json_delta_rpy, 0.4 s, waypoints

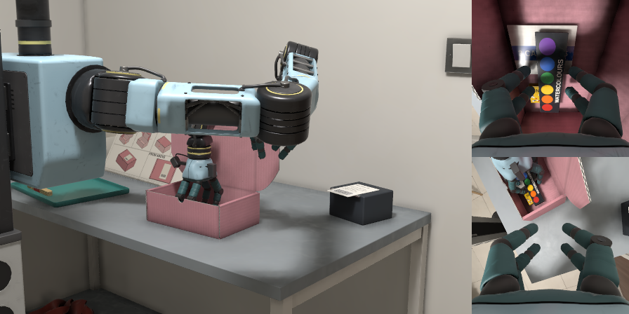R 502 -210 212, 4 39 -92, 93 -36 -11, 35, tips 19 -26 131, 19 25 131, -19 25 131, -19 -25 131. L 475 -10 35, 0 0 -100, 100 9 0, 55, tips 19 34 131, 19 -37 132, -19 -34 131, -19 33 131. Base. Camera -595 -1122 485, 72 67 -20, 68 -73 0

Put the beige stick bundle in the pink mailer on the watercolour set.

{"right": {"position": {"x": -0.1, "y": 0.0, "z": 0.2}, "rotation": {"roll": -0.1, "pitch": 0.0, "yaw": 0.0}, "thumb": {"thumb_x": 0.0, "thumb_y": -0.2, "thumb_z": 0.0}, "index": {"index_x": 0.0, "index_y": 0.4, "index_z": 0.4}, "middle": {"middle_x": 0.0, "middle_y": 0.0, "middle_z": 0.7}, "ring": {"ring_x": 0.0, "ring_y": -0.3, "ring_z": 0.8}}, "left": {"position": {"x": -9.1, "y": 37.0, "z": 78.5}, "rotation": {"roll": -0.1, "pitch": -0.2, "yaw": -0.7}, "grip": 0.35, "thumb": {"thumb_x": 0.0, "thumb_y": -7.2, "thumb_z": 0.0}, "index": {"index_x": 0.0, "index_y": 10.2, "index_z": -1.1}, "middle": {"middle_x": 0.0, "middle_y": 6.7, "middle_z": 0.0}, "ring": {"ring_x": 0.0, "ring_y": -6.4, "ring_z": 0.0}}, "base": {"forward": -0.1, "left": 0.0, "turn_left": 0.0}}
